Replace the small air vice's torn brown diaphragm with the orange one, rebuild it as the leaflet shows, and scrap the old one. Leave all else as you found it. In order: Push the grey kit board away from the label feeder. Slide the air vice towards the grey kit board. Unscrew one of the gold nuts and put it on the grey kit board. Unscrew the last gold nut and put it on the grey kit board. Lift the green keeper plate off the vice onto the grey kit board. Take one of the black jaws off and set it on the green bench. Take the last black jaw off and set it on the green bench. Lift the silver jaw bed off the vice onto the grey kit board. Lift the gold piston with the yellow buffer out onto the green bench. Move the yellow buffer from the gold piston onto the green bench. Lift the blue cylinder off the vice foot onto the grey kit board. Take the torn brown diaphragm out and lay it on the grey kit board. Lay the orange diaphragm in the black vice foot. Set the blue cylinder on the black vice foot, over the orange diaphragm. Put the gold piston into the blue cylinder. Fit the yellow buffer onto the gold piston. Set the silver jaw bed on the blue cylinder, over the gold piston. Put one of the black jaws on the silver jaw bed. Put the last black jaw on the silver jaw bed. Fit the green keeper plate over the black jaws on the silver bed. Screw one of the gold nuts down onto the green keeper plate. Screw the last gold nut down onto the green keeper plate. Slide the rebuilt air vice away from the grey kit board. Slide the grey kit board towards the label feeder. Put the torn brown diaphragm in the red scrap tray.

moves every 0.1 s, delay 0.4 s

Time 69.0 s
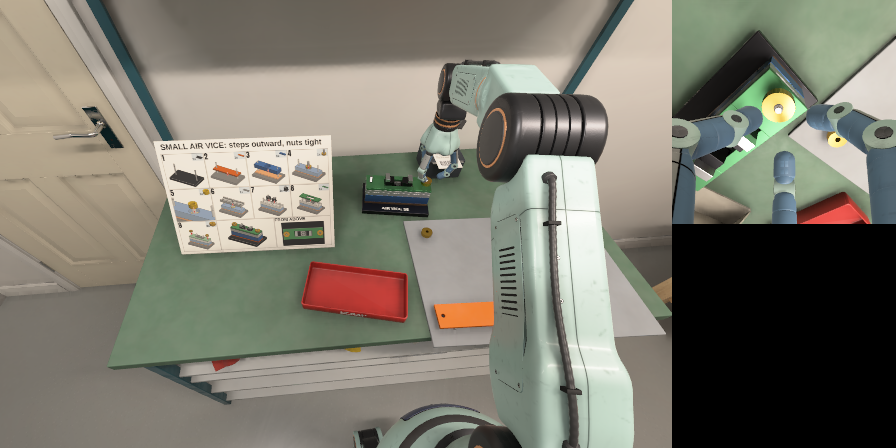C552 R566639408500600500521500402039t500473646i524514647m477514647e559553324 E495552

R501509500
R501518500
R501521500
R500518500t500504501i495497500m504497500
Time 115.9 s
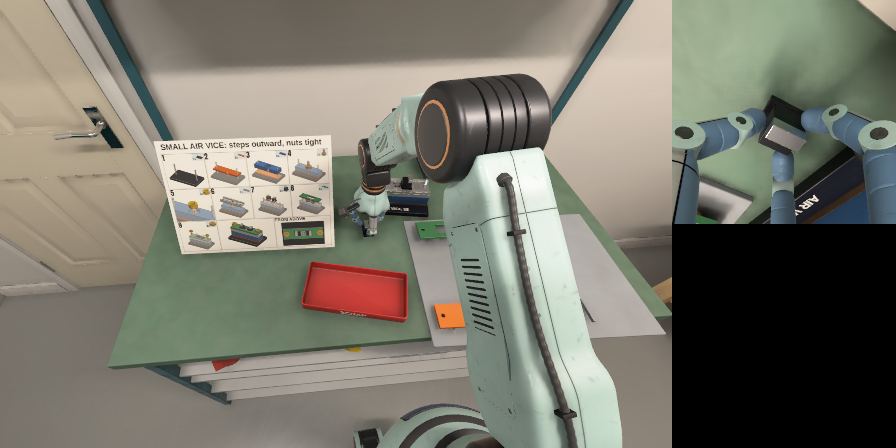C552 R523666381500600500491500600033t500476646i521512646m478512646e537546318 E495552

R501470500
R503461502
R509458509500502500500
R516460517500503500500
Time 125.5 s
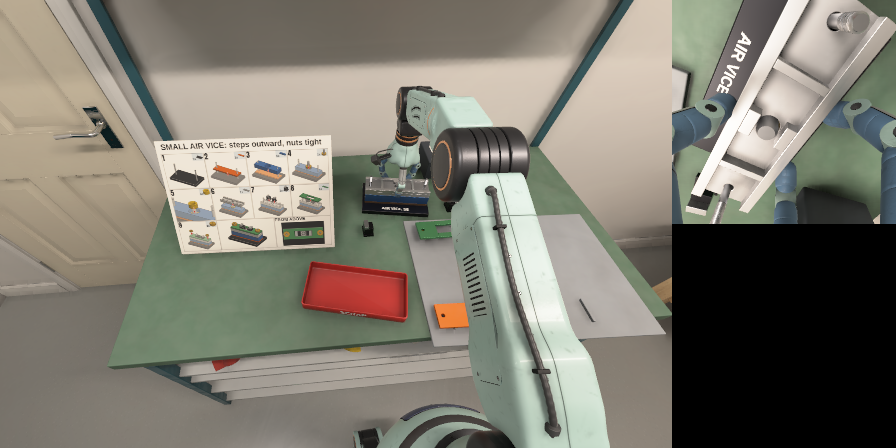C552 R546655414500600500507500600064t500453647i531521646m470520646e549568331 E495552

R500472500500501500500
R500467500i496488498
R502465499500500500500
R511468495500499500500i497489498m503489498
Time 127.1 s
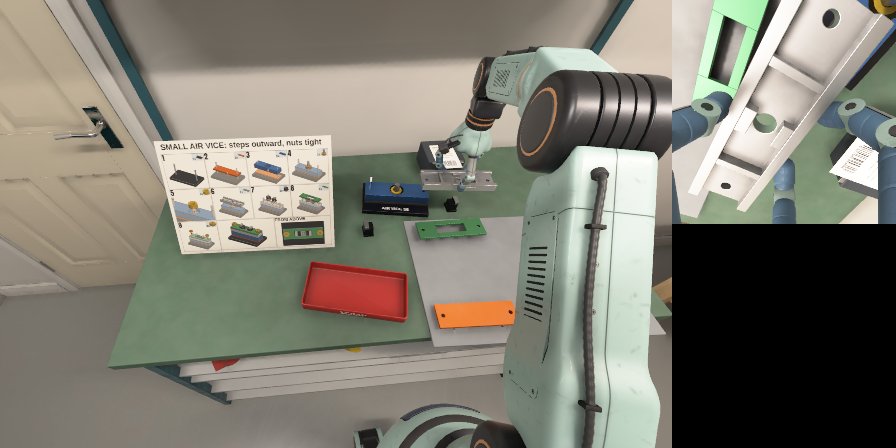C552 R583633398500600500501500600062t500451646i530517646m471517646e566544317 E495552

R545518479500498500500
R544521480500498500500
R543523481500498499500
R541527481500498499500
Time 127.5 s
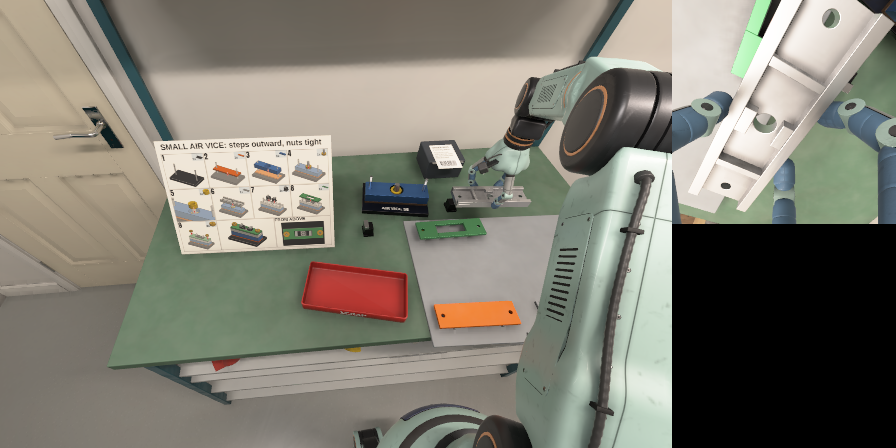C552 R604640389500600500497500600062t500451646i530517646m471517646e576543314 E495552

R536530483500498500500
R527531488
R517529493
R507519497
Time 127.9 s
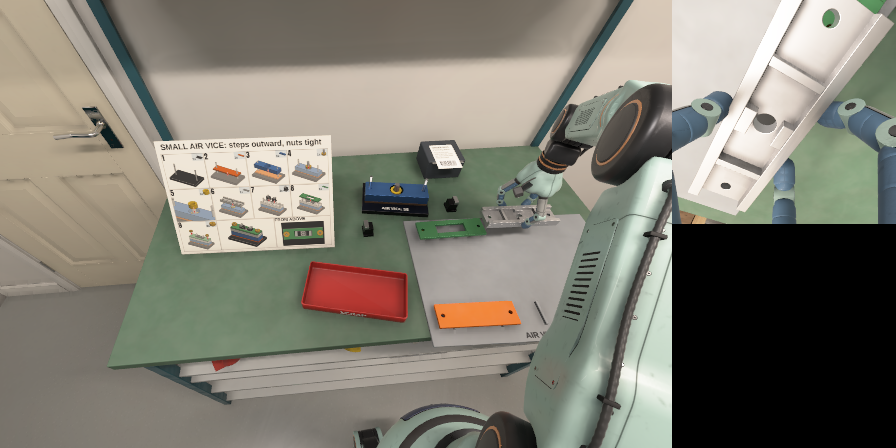C552 R624649380500600500494500600062t500451646i530517646m471517646e587547312 E495552

R501508498t500514498i498492498m501492498
R499502499t500505500i499497500m500497500
Rt500499500i501500500m499500500
Rt500497500i503501500m497501500
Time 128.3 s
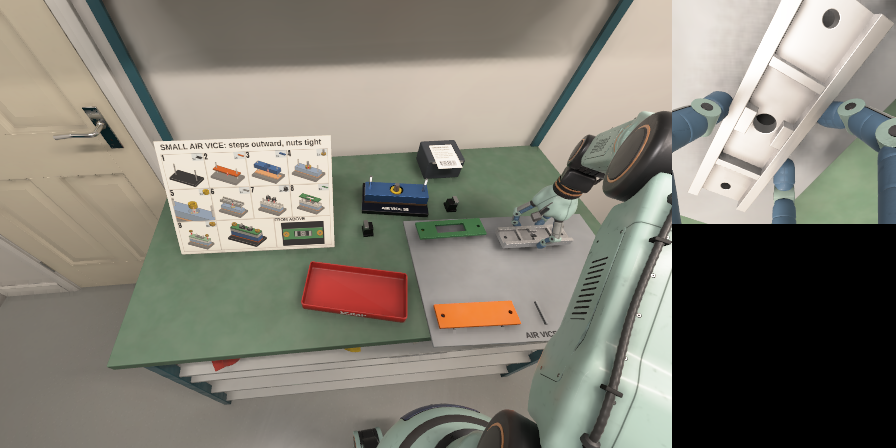C552 R636663375499600500492499600062t500451646i530517646m471517646e595555313 E495552

R500499500t500495500i505502500m495502500
Rt500487500i520511500m479511500
Rt500490500i519510500
Rt500497500i513507500m487507500
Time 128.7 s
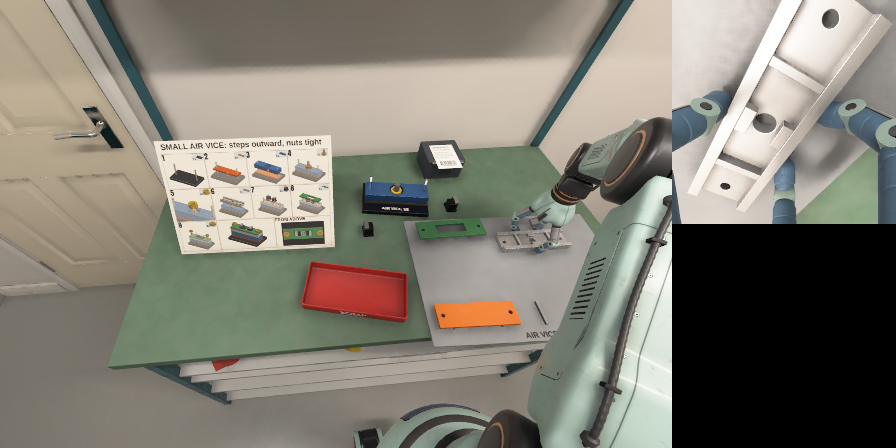C552 R637666374500600501492499600064t500449647i530518646m471518646e596556314 E495552

Rt500505500i504502500
R500495500
R500486500
R496474502
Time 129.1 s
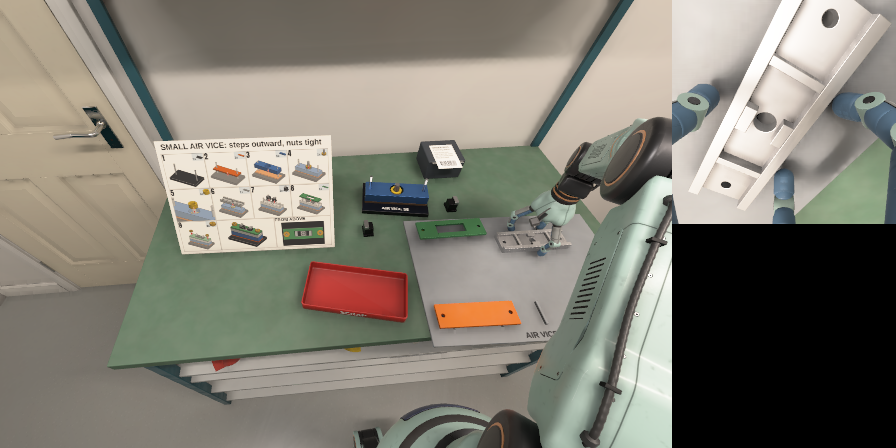C552 R637666374500600500492500600095t500438647i545526647m455526647e596556314 E495552

R489464504t500501500
R479462509t500513500i489494500m511494500
R468468513499502500500
R460475517i490494500m511494500
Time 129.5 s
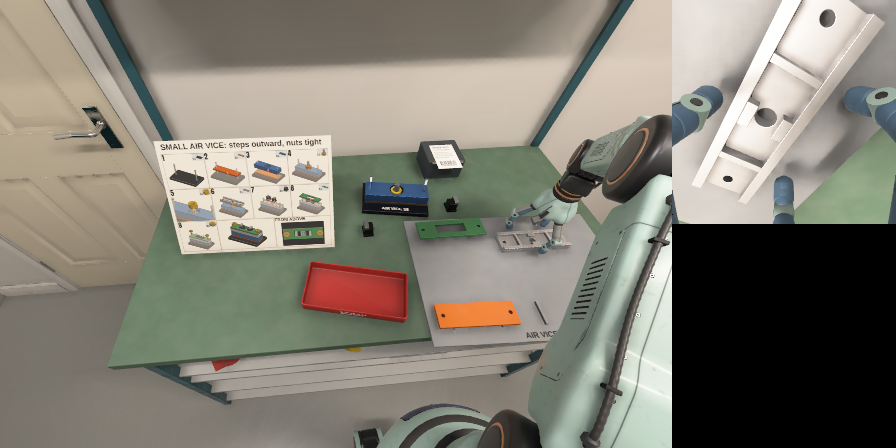C552 R637663374500600501492499600098t500443647i549528646m451528646e595554313 E495552

R456481518500502500500t500511500i490494500m510494500
R454487518500503500500t500511500i490494500m510494500
R453489519t500512500i490494500m510494500
R453492520500502500500t500513500i490494500m510494500
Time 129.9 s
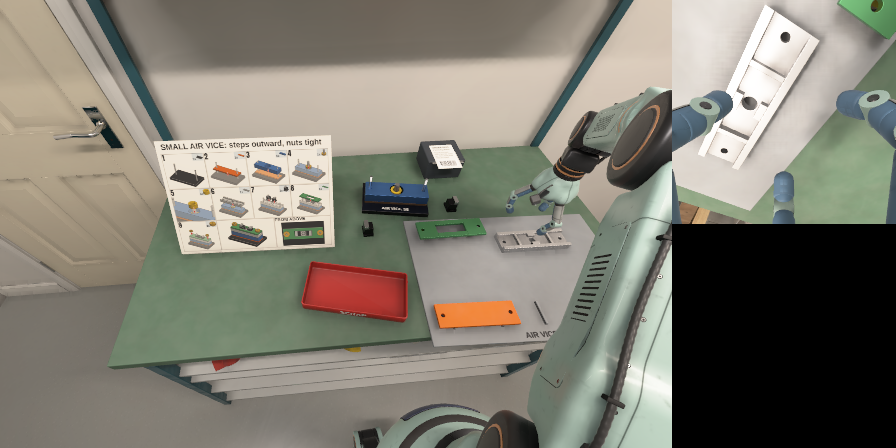C552 R628648378500600500493500600080t500453647i542524647m458524646e589546311 E495552

R453494520500503501500t500512500i490494500m510494500
R453495519500503501500t500503499i497498499m503498499
R452496519500502500500t500507498i491495497m509495497
R452498519500502500500t500502500i498499500m502499500
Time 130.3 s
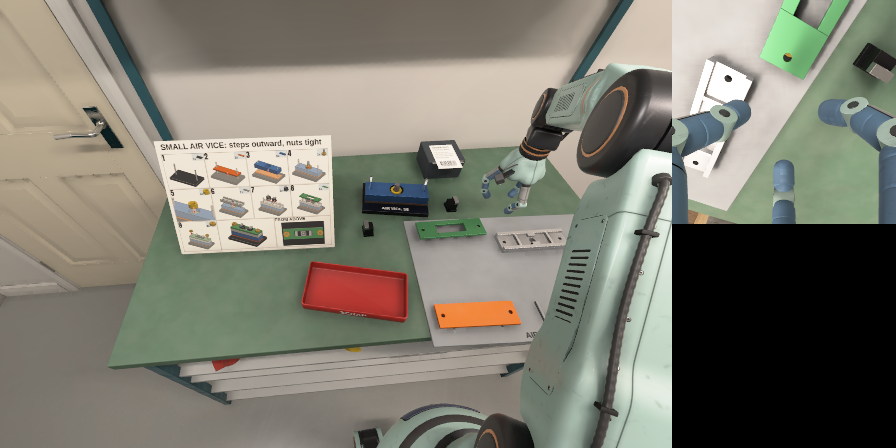C552 R607641386501600500496500600054t500465647i531518647m470517646e578542313 E495552

R452499520500502500500t500507498i493496498m507496498
R453500520500502501500t500500501i500500502m500500502
R453500519500502501500t500503499i497498499m503498499
R453501519501503500500t500498501i502501501m498502501
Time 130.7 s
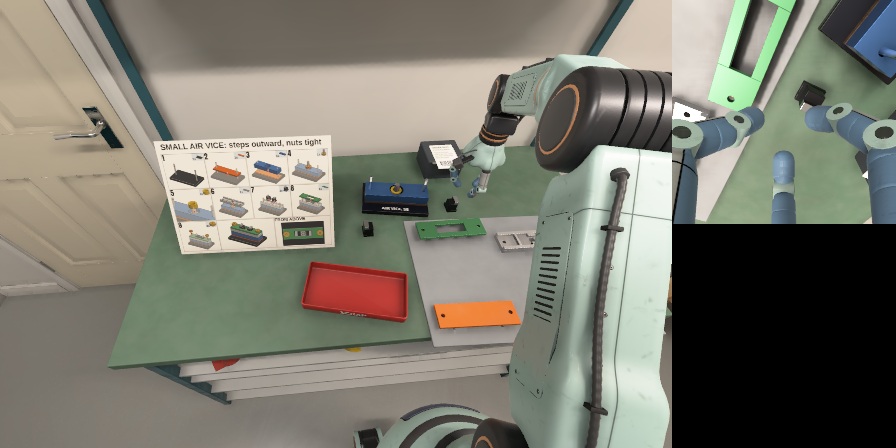C552 R586639394501600500500500600034t500475646i522513646m478512645e568543316 E495552

R454501519t500498501m499501501
R461502516500502500500
R471502512
R483501507
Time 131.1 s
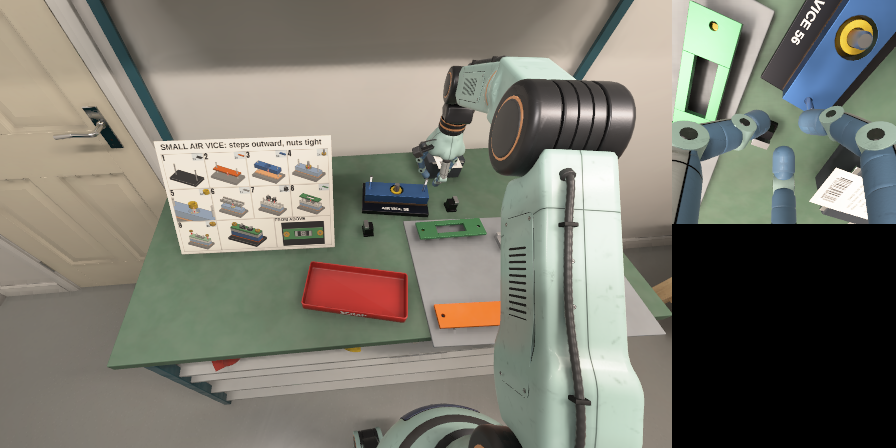C552 R565638403500600499504501600026t500480646i518511646m482510646e558548321 E495552

R493500503
hold
hold
R501506500
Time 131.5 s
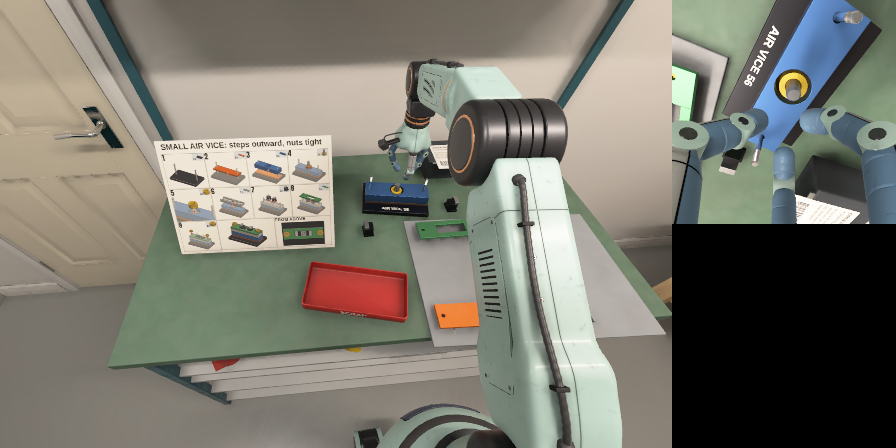C552 R548639410501600500507500600029t500478647i519511646m481511647e550556326 E495552

R501512500
R500519500
R500524500
R500524500
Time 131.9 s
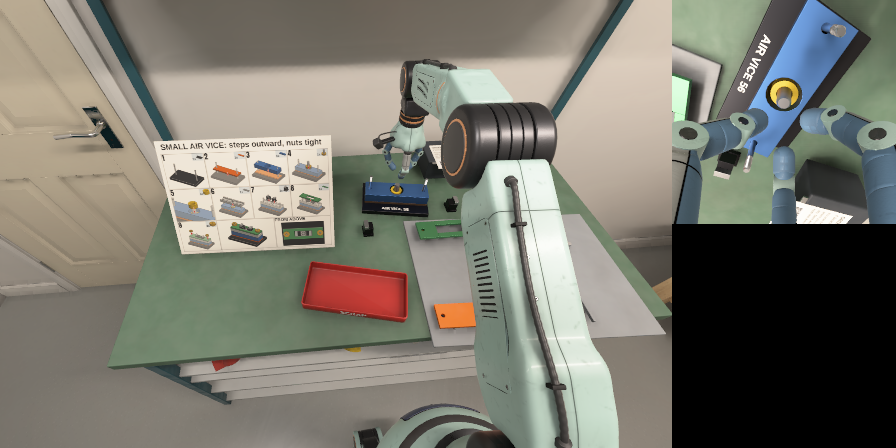C552 R546639411501600500507500600029t500478647i520511646m481511647e549557326 E495552

R500520500
R500514499
R500510499t500505500i497498501m504497500
R500506500
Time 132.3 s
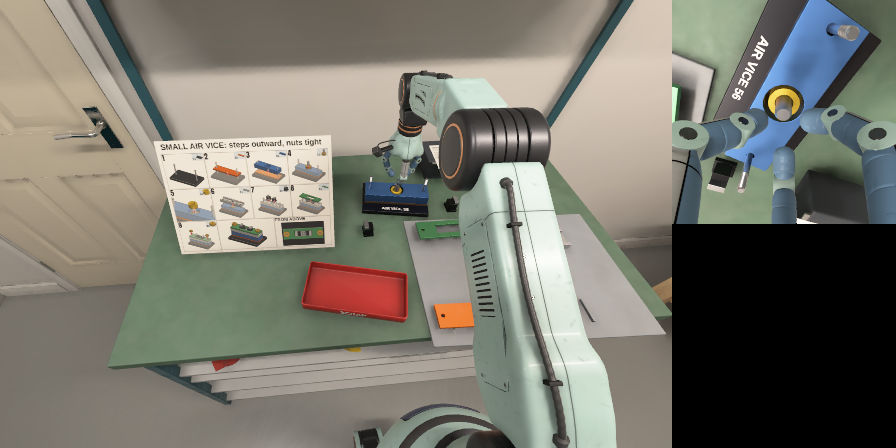C552 R546647411501600500507500600029t500478647i520511646m481511647e549560328 E495552

Rt500505500i496498500m505497500
Rt500505500i495497500m505497500
R500500500t500505500i495497500m505497500
Rt500505500i495497500m505497500
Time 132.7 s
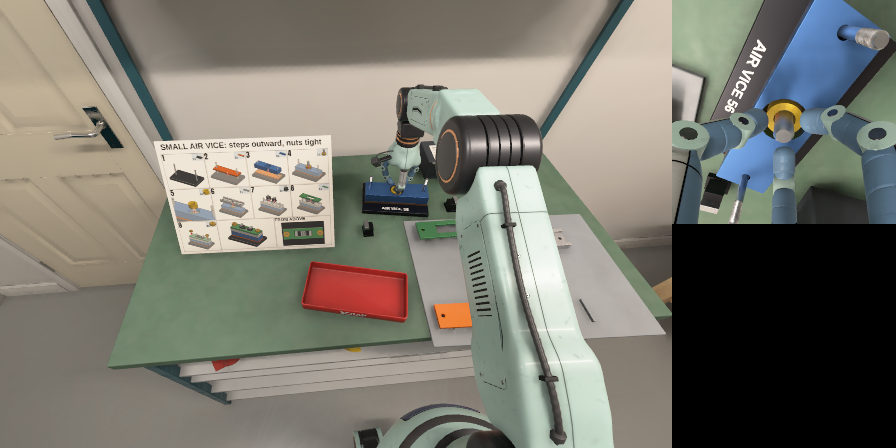C552 R546654411501600500507500600027t500479647i519511646m481511647e549563329 E495552

Rt500500499i495497500m501500500
Rt500504498i496498498m505497497
Rt500508496i492496495m509495494
hold
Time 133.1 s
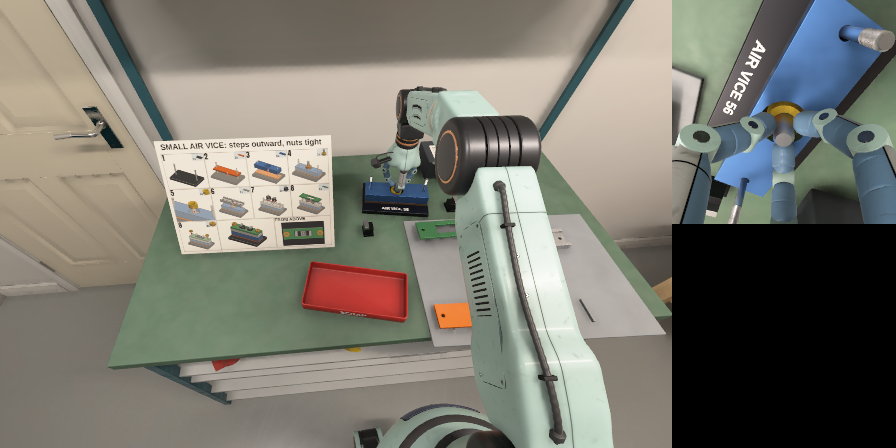C552 R546654411501600500507500600015t500485647i514508647m487507647e549563329 E495552

Rt500507497
Ri493496496m508495496
hold
R500499500
R500494500
R500488500
R500483500
R500481500
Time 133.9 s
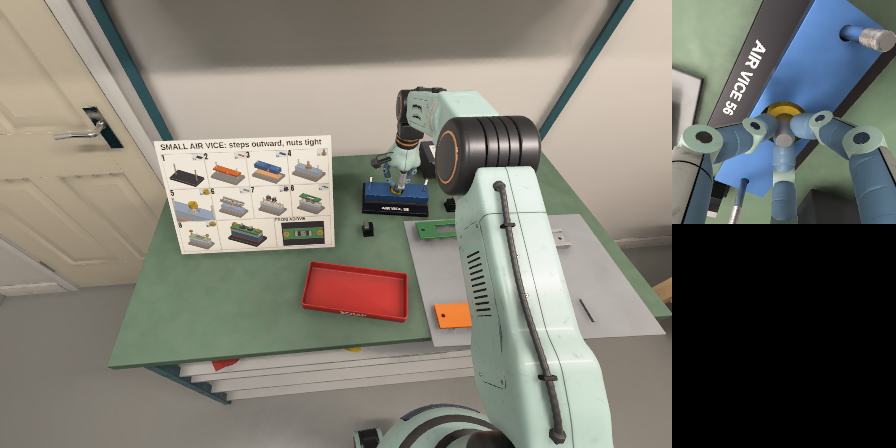C552 R546654411501600500507500600012t500486647i512507647m488507647e549563329 E495552

R500480500t500507497i492495495m509494495
R500480499t500508496i491494494m510493494
R498480491t500509496i490493494m511492494
R496483480
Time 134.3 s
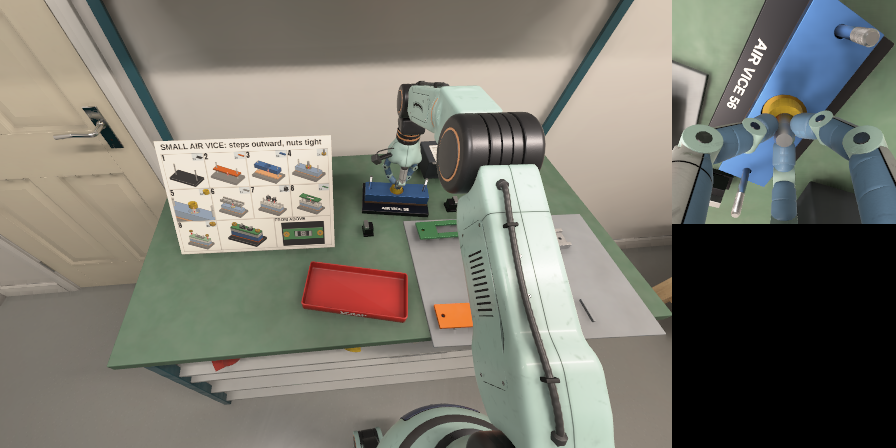C552 R546650410501600500507500600012t500486647i512507647m488507647e549561328 E495552

R494494466m511493494
R492508457
R491520455
R492527460
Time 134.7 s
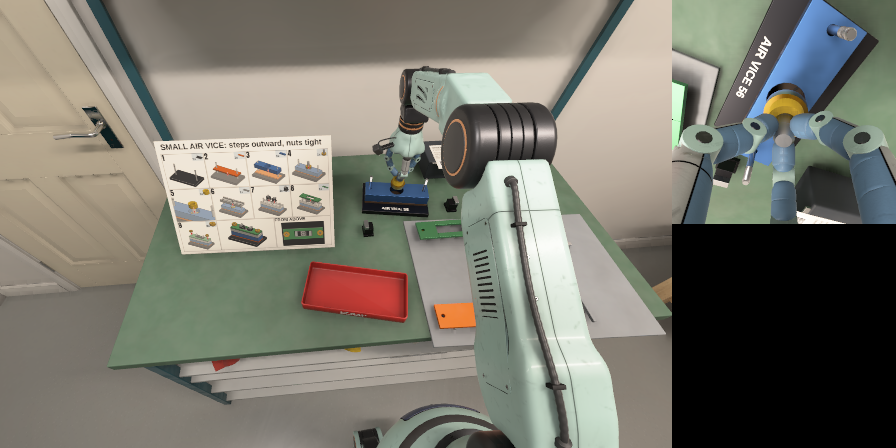C552 R546642409501600500507500600011t500486647i512507646m488506647e549555325 E495552

R495534469
R497535480
R498528489
R499516497t500507496i493495496m508495495
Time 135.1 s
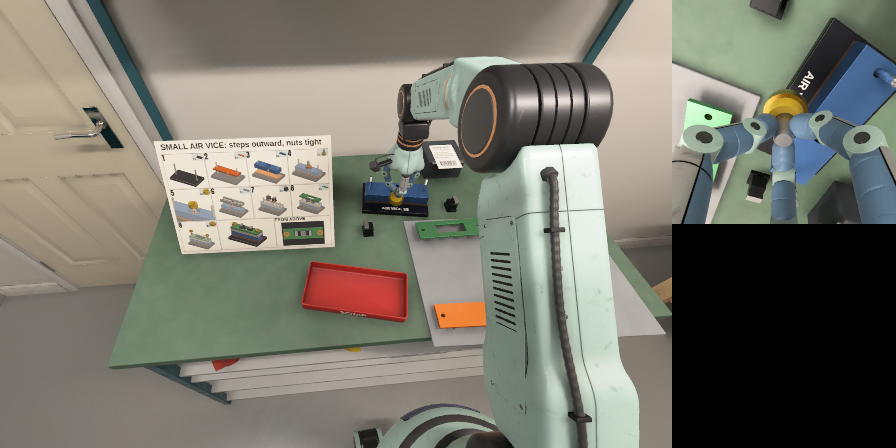C552 R542644392501600501507499600011t500486647i512507646m489506647e547541316 E495552

R500508500t500502499i497498499m503498499
R500503500t500499500i501501500m499501500
Rt500497500i503502500m497502500
Rt500495500i504502500m496502500
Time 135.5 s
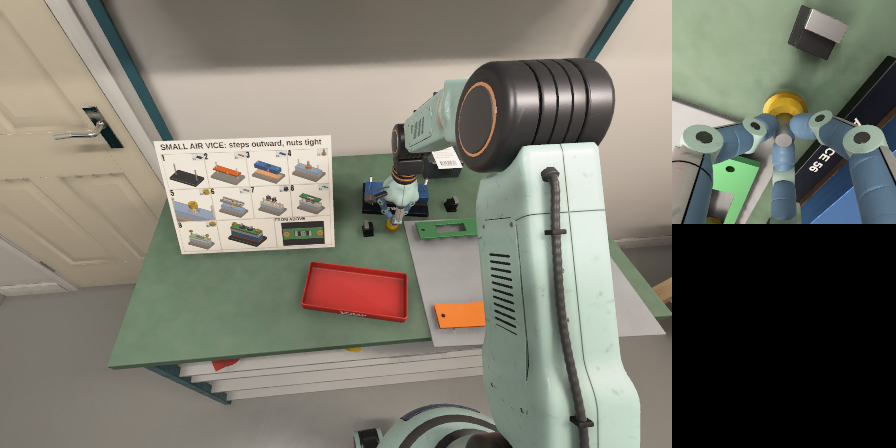C552 R541659382501600500507500600011t500486647i512507646m489506647e546541316 E495552

R500500500t500484500i513508500m486508500
Rt500487500i511506500m488507500
hold
Ri503502500
